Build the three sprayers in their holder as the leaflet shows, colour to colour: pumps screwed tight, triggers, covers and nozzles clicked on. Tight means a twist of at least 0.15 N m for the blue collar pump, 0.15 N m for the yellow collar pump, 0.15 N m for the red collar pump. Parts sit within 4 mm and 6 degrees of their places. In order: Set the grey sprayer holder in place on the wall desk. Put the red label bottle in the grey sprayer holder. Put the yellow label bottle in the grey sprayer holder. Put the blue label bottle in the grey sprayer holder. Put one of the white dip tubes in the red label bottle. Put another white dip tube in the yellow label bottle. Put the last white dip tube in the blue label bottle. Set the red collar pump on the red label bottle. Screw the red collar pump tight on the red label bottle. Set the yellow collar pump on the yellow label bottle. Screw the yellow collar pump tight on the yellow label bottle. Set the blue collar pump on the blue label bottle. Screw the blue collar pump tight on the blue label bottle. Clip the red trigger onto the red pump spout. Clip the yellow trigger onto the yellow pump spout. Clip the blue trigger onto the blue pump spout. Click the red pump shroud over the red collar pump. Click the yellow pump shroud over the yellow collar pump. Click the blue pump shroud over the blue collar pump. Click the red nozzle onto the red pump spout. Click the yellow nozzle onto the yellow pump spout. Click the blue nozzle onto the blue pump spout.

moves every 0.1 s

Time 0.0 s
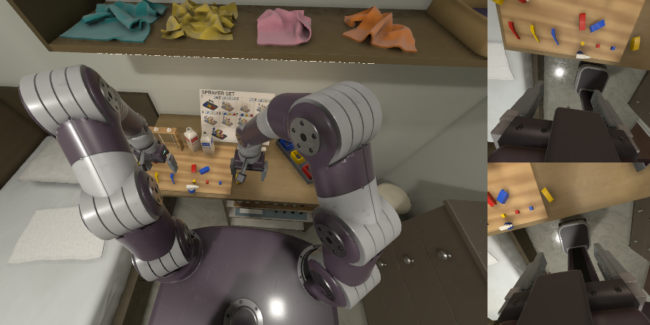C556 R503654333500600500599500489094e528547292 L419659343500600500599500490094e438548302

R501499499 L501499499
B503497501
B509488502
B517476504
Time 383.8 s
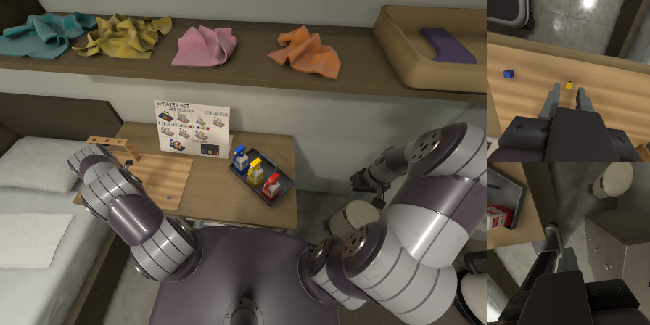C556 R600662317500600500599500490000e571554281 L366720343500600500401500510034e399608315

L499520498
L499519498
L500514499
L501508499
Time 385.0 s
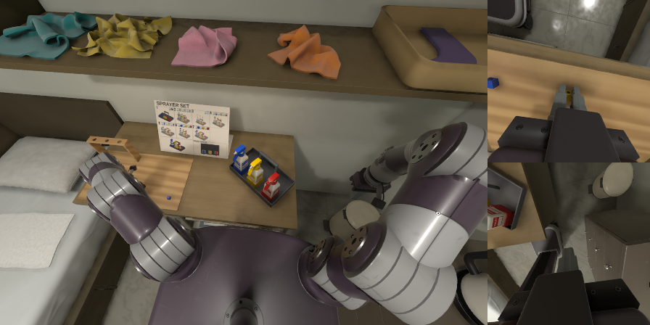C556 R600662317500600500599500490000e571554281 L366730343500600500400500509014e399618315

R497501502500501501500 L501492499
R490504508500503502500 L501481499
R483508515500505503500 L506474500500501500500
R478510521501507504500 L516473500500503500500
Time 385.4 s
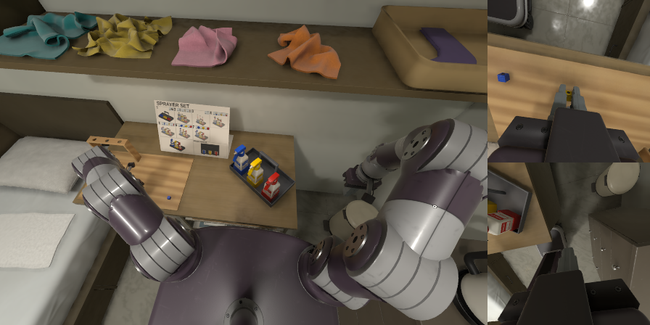C556 R594665322497600500599503484000e571555284 L368722343499600500401499511014e399610315

R475510525501509505500 L530472501500505499500
R474510525501509506500 L545469502499507499500
R473510525501508506500 L556469503499509499500
R473509525500508506500 L561471503499510499500
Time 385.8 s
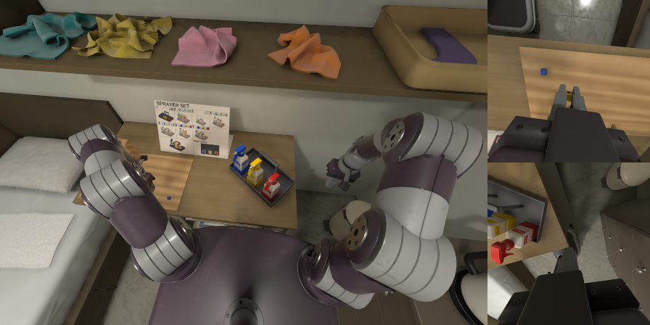C556 R581669334490599501595510472000e569559292 L388709345499600500402499522014e409593318

R473509525500509506500 L562472503499509499500
R473509525500509505500 L562474503500509498500
R473509526500508505500 L562476502500509498500
R472508526501508506500 L563476503499509499500
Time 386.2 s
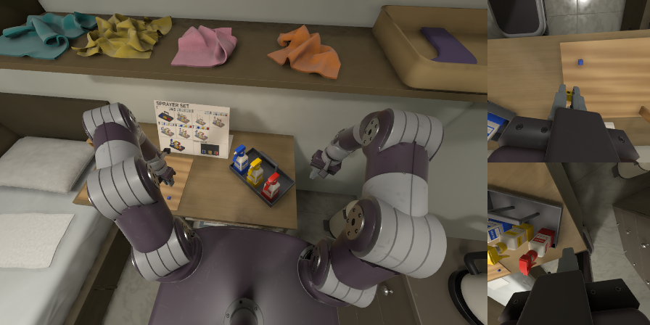C556 R571673344484599501591515461000e566564301 L411699347499600501406499534014e426579321

R472509525500508506500 L563477503499510499500
R473509525500508506500 L563478503500510498500
R473509526500509506500 L564479503500509498500
R473509525499509506500 L564479503499509499500
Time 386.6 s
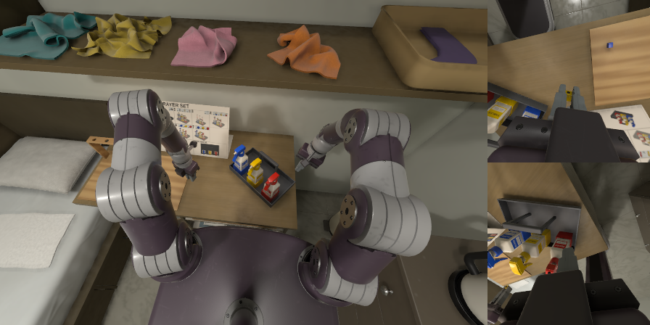C556 R557678357475597502582523448000e562571309 L442688350499600500412499548014e445569320

R473510525499508506500 L564480504499509499500
R473511525500508506500 L564481504500509498500
R473512525499508505500 L564482504500510498500
R473513524499508505500 L564483504499510499500
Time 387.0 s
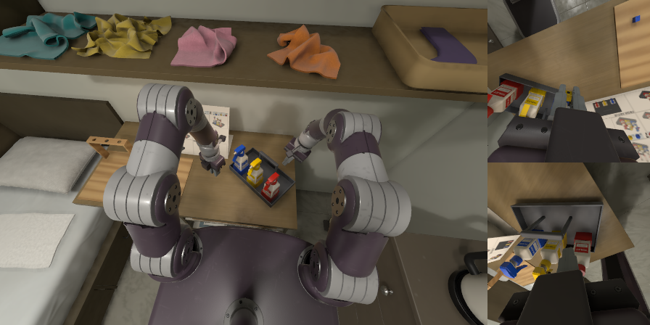C556 R544683368468595502574527438000e558579317 L470680352499600500420499560014e463563317

R476514522499508505500 L564486504499509499500
R481515518499507505500 L563489504500509499500
R486515513500506504500 L555494503500508499500
R490515508500505504500 L541500502500506498500
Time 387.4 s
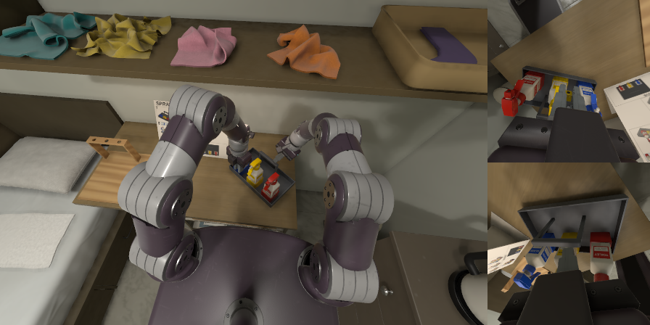C556 R536690375462592503565529430000e555589323 L495677355499600500428499570014e477564315

R494514504500503503500 L525507500
R497513502 L511513500500502499500
R499511500 L503513500
R499509499 L500509499
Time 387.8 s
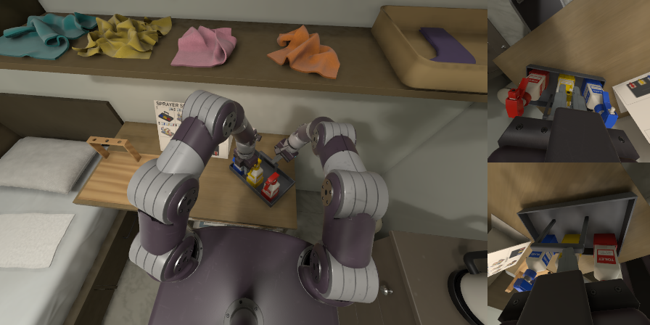C556 R536694377460592504564531429000e555594326 L500682356500600500430500572014e482568318

R499510499 L499506500
hold
hold
hold
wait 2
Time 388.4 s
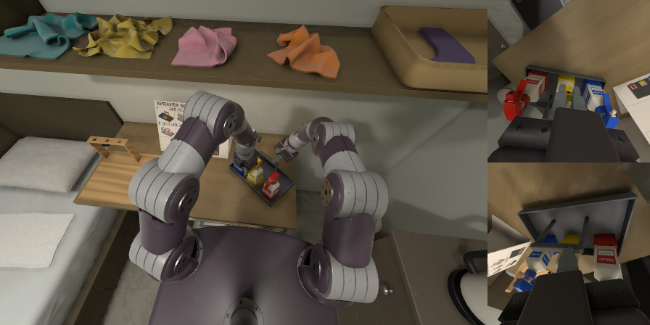C556 R536694378460592505564531429000e555594326 L500683356500600500430500572014e482569319

L500500502
L500501503
hold
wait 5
L501500501
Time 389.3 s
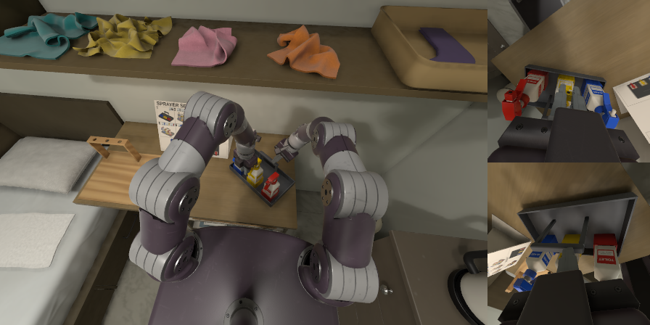C556 R536694377460592505564531429000e555594326 L500683356500600500430500572014e482570319

L503500501500499501500
L505500502
L505500503
L504500504
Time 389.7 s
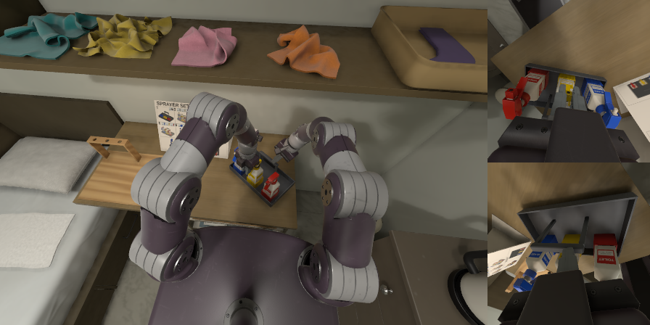C556 R536694377460592505564531429000e555594326 L502683357499600500429499571014e483570320

L503500504
L503500504
L503500504
L502501504
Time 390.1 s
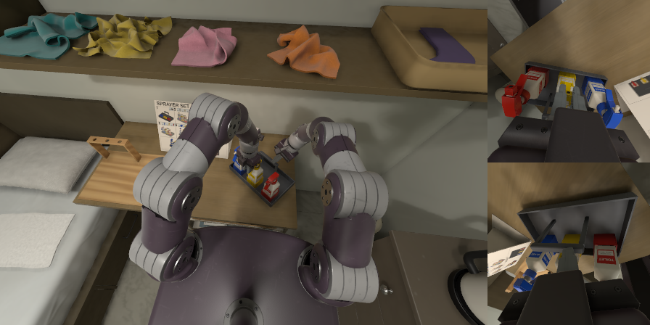C556 R536694377460592505564531429000e555594326 L503683358499600500430499571014e484571320

L502501503
L502501503
L503500503
L503500503
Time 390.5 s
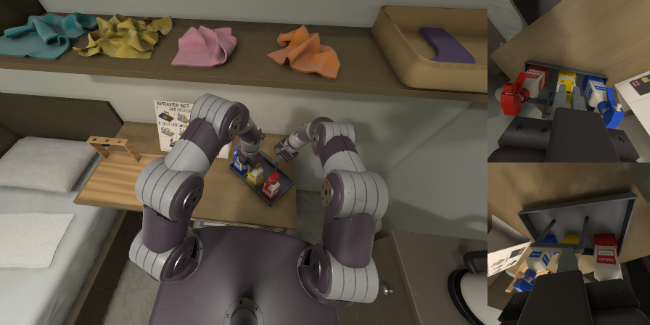C556 R536694377460592505564531429000e555594326 L504683359499600500430499571014e485572321

L503500504
L503500504
L502500503
L502501504
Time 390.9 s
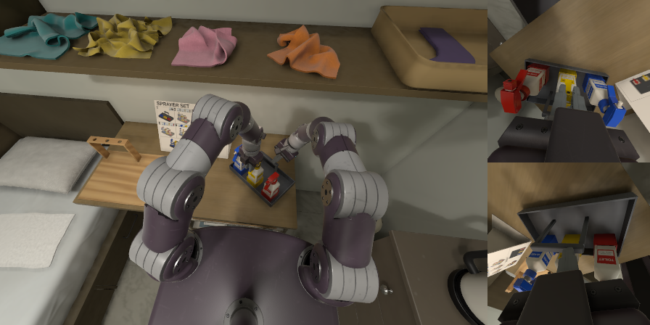C556 R536694378460592505564531429000e555594326 L505683360499600500430499571014e485572321

L503501504
L504501505
L504501505501500499500
L505501506
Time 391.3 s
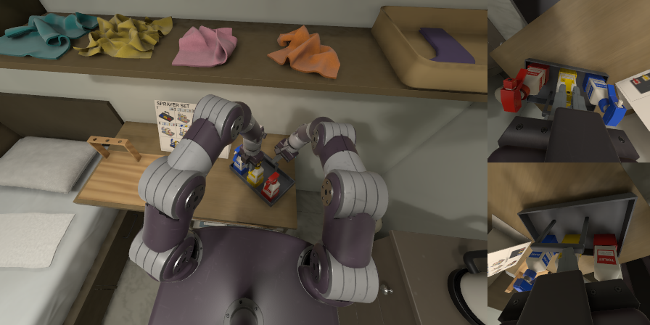C556 R536694378461592505564531429000e555594326 L506683361499600500430499571014e486573322

R499510499 L505502506
L506502507
L507502508
L507502508
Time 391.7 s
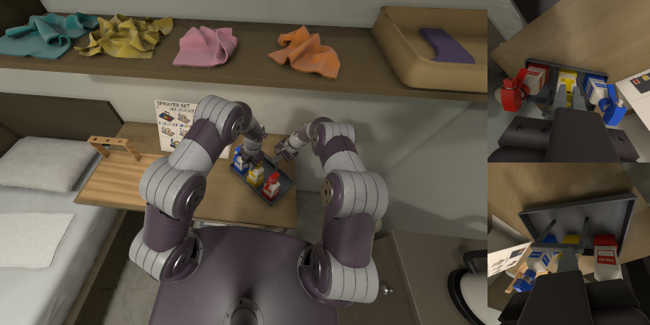C556 R537694378461592505564531430000e556594327 L506683362498600499430499571014e487573322

R501501502500500500500 L501502502501500499500
hold
hold
hold
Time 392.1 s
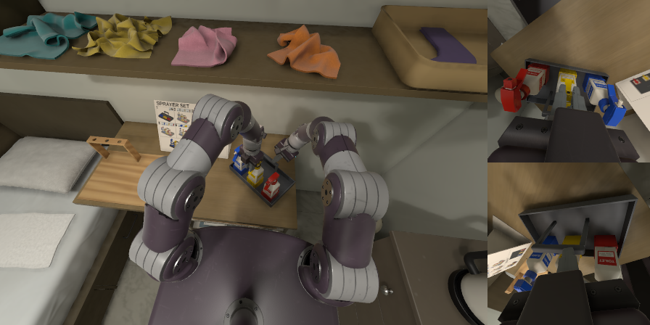C556 R536694378461592505564531430000e555593325 L506683360499600499430500571014e486572320

hold
hold
L500502501502500499500
L499502500
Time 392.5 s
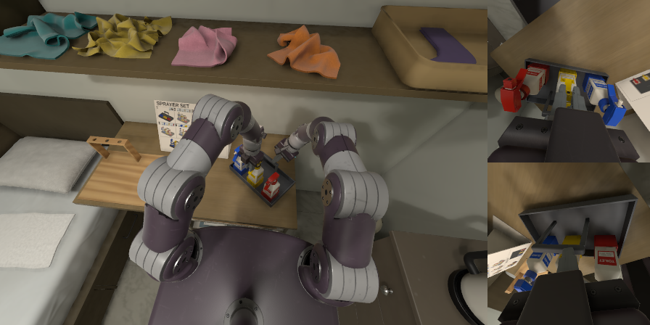C556 R536694378461592505564531430000e555594325 L506683360499600499430499571014e485572320

L498502499
hold
L499501499
R500501499500500500500
hold
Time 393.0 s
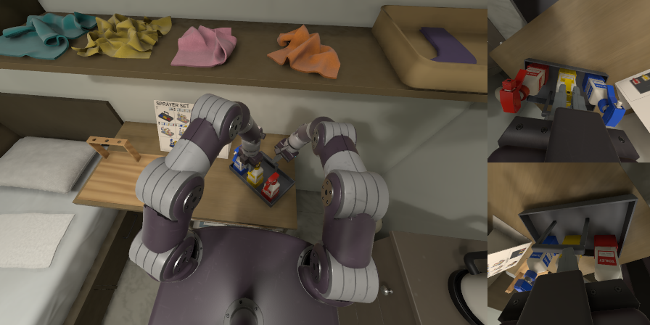C556 R536694377461592505564531430000e555593325 L505683359499600501430499571014e485572320

hold
L500501499500500500520
hold
hold
